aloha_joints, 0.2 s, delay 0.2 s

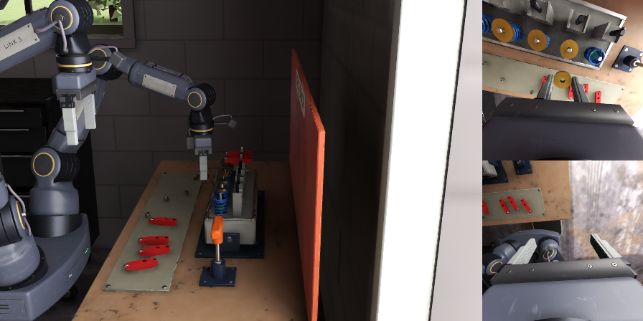R joints -114 15 -118 71 -8 114 -7, 309 -275 437, 0 0 -100, 0 -100 0, 110. L joints -13 28 0 82 -20 75 29, 501 172 188, 0 0 -100, 16 -99 0, 36. Torso joints 587. Base. Camera 672 -1368 738, -4 95 -32, 100 4 -1
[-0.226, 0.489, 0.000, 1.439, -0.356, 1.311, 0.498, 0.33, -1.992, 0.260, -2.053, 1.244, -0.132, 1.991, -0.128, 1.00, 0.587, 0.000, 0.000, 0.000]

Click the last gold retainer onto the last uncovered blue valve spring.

[-0.294, 0.682, 0.038, 1.170, -0.364, 1.415, 0.643, 0.00, -1.994, 0.262, -2.058, 1.246, -0.130, 1.990, -0.130, 1.00, 0.588, 0.000, 0.000, 0.000]
